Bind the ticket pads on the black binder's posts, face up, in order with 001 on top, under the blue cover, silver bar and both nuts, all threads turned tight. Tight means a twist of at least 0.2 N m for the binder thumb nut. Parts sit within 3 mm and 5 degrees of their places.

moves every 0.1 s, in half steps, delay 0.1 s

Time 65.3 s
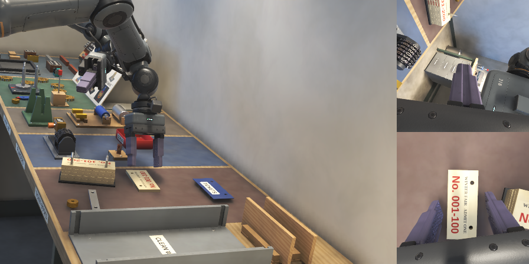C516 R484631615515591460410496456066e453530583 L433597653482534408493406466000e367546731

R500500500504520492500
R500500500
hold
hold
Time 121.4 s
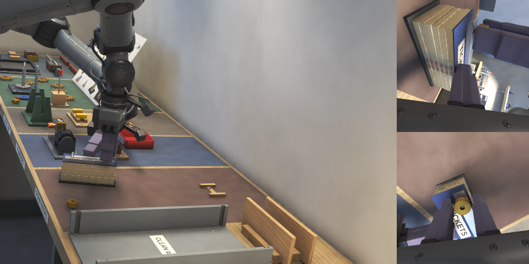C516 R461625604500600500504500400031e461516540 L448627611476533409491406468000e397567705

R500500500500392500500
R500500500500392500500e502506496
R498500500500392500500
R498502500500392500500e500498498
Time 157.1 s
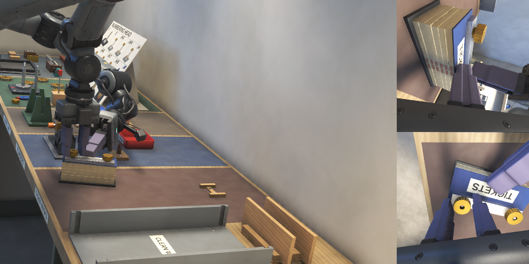C516 R441625601500600500569500573031e459511544 L448627611476534409491406468000e397567705

R500500500500404500500
R498500500500420500500e492484508
R500500498500452500500
hold
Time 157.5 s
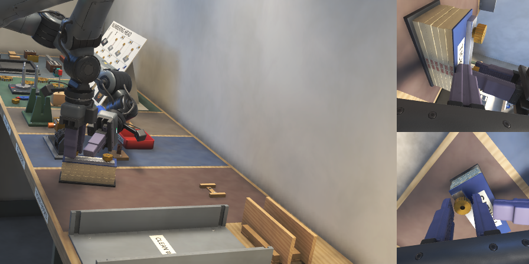C516 R440625601500600500514500599031e458509545 L448627611476534409491406468000e397567705

hold
hold
R498500500500500500469
hold
hold
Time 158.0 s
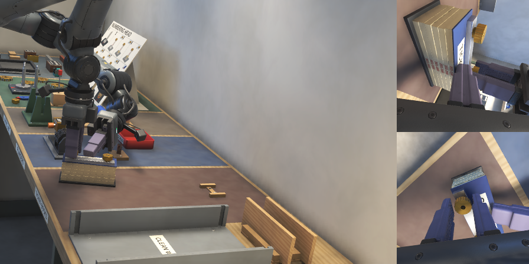C516 R440625601500600500506500600031e458508545 L448627611476534409491406468000e397567705

hold
hold
hold
R500500500500526500500
R500500500500570500500
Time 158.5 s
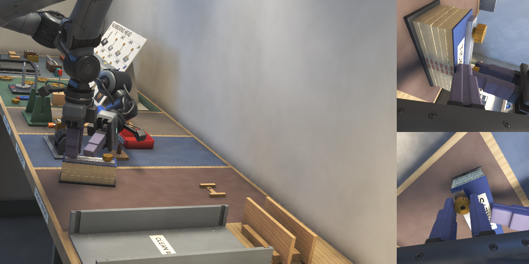C516 R440625601500600500506500600023e458508545 L448627611476534409491406468000e397567705

R500500500500598500500e508516492
R500500500500606500500
R500500500500608500500e506512492
R500500500500608500500
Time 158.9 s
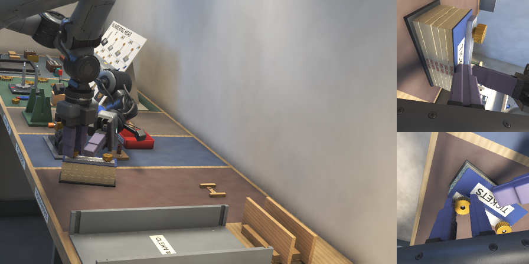C516 R440625601500600500566500575023e459511543 L448627611476533409491406468000e397567705

R500500500500610500500
R500500500500610500500e508516492
R500500500500608500500
R500500500500608500500e506514494
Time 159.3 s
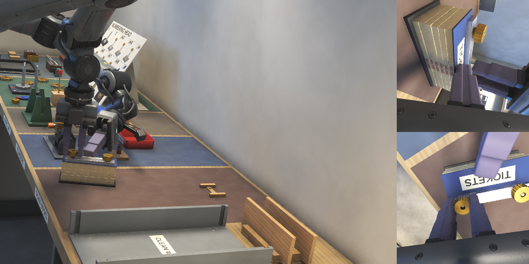C516 R440625601500600500600500491023e461516541 L448627611476534409491406468000e397567705

R500500500500608500500
R500500500500608500500e504512496
R500500500500608500500
R500500500500608500500
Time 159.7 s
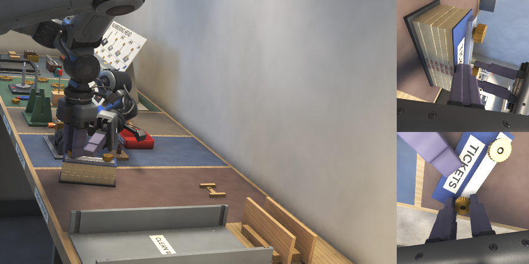C516 R440625601500600500568500427023e462518541 L448627611476534409491406468000e397567705

R500500500500608500500e504512496
R500500500500608500500
R500500500500610500500
R500500500500610500500e504512496
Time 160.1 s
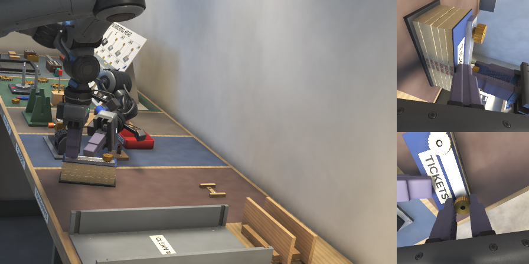C516 R440625601500600500492500400023e463521539 L448627611476534409491406468000e397567705

R500500500500608500500
R500500500500608500500
R500500500500608500500e504512496
R500500500500608500500
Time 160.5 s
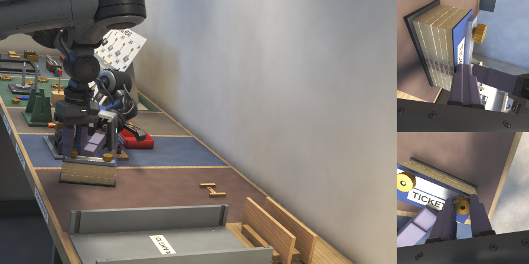C516 R440625601500600500421500439023e464525538 L448627611476534409491406468000e397567705

R500500500500608500500e502510498
R500500500500608500500
R500500500500602500500
R500500500500592500500e502508498
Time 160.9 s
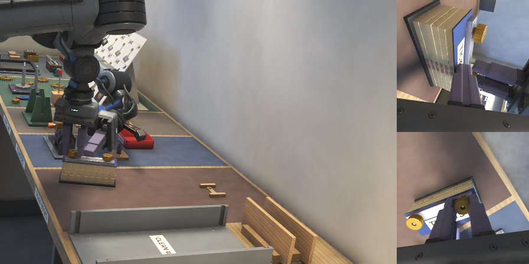C516 R440625601500600500401500517023e465527538 L448627611476533409491406468000e397567705

R500500500500564500500
R500500500500528500500
R500500500500508500500
hold
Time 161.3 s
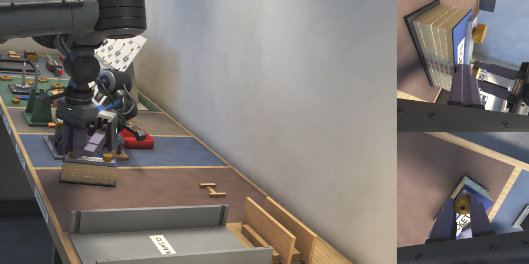C516 R440625601500600500421500561023e465529537 L448627611476534409491406468000e397567705

hold
R500500500500498500510
R500500500500498500508
R500500500500500500500
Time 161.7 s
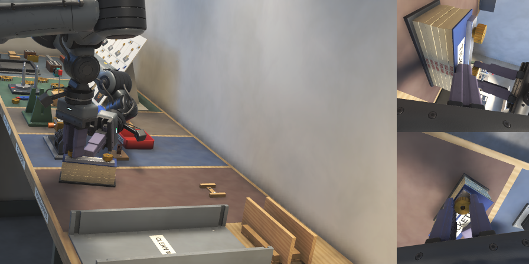C516 R440625601500600500421500561023e465529537 L448627611476534409491406468000e397567705

hold
hold
hold
R498500500500476500500
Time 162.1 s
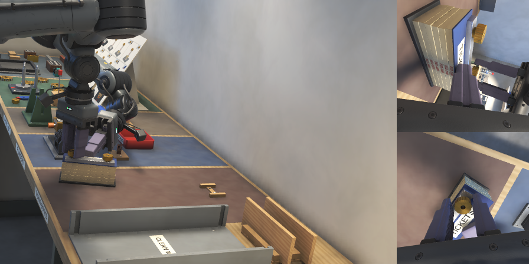C516 R441625601500600500421500561031e465529537 L448627611476534409491406468000e397567705

R498500500500432500500
R498500500500400500500e498488502
R500500500500392500500
R500500500500392500500e496484504
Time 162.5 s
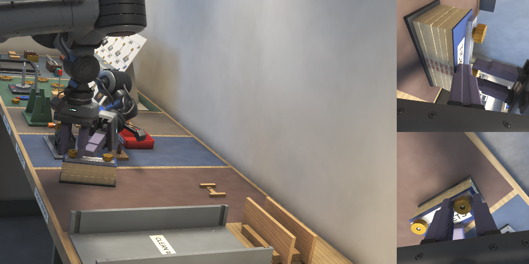C516 R440625601500600500401500510031e465527538 L448627611476534409491406468000e397567705

R498500500500392500500
R498500500500392500500e496484504
R500500500500392500500
R500500500500392500500
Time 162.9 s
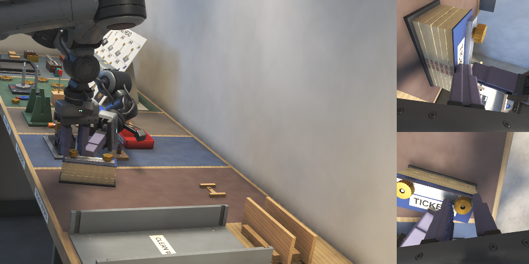C516 R440625601500600500425500434031e464524539 L448627611476534409491406468000e397567705

R500502500500392500500e496484504
R500500500500392500500
R500500500500392500500
R498500500500390500500e494484506
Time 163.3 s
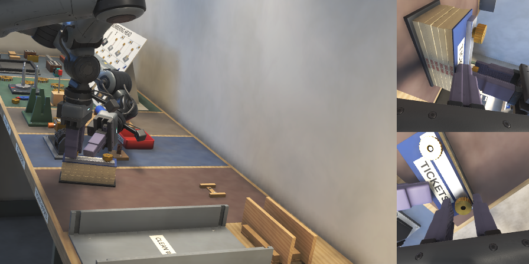C516 R441625601500600500499500400031e463521540 L448627611476534409491406468000e397567705

R498500500500392500500
R498500498500392500500
R500500500500392500500e494484504
R500500500500392500500
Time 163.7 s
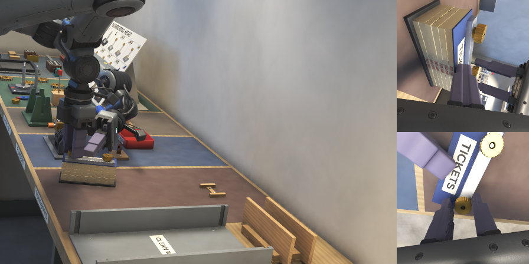C516 R440625601500600500573500432031e462518541 L448627611476533409491406468000e397567705

R500500500500392502500
R500500500500392502500e494482506
R498500500500392500500
R498500500502392500500
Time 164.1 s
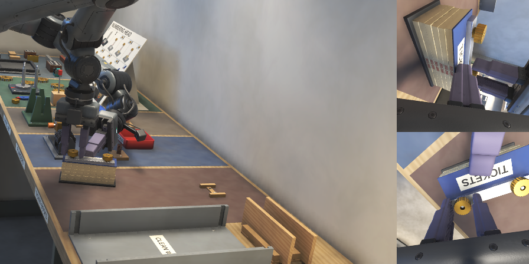C516 R441625601500600500600500509031e461515542 L448627611476534409491406468000e397567705

R500500500502392500500e492484504
R500500498500392500500
R498500500500392500500
R500500500500392500500e490484510
